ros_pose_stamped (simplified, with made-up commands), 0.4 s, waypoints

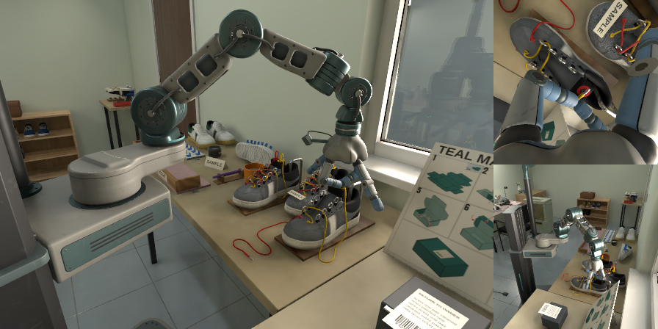R 473 -394 123, 0 0 -100, 88 -48 0, 0, tips 0 -8 127, 124 0 138, 0 8 128, -123 0 139. Base. Camera -229 -583 456, 77 54 -35, 58 -82 0
pose: {position: {x: 0.4734, y: -0.3936, z: 0.1231}, orientation: {x: -0.859, y: -0.512, z: 0.002, w: 0.001}}
gripper: {position: 0.0000}
thumb: {thumb_x: 0.0000, thumb_y: -0.0084, thumb_z: 0.1272}
index: {index_x: 0.1235, index_y: 0.0000, index_z: 0.1384}
middle: {middle_x: 0.0000, middle_y: 0.0083, middle_z: 0.1275}
ring: {ring_x: -0.1233, ring_y: 0.0000, ring_z: 0.1388}
base: {forward: 0.0000, left: 0.0000, turn_left: 0.000}

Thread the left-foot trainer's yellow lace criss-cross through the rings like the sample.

pose: {position: {x: 0.4697, y: -0.3935, z: 0.1282}, orientation: {x: -0.861, y: -0.508, z: -0.004, w: -0.013}}
thumb: {thumb_x: 0.0000, thumb_y: -0.0054, thumb_z: 0.1252}
index: {index_x: 0.1167, index_y: 0.0000, index_z: 0.1440}
middle: {middle_x: 0.0000, middle_y: 0.0043, middle_z: 0.1245}
ring: {ring_x: -0.1150, ring_y: 0.0000, ring_z: 0.1458}
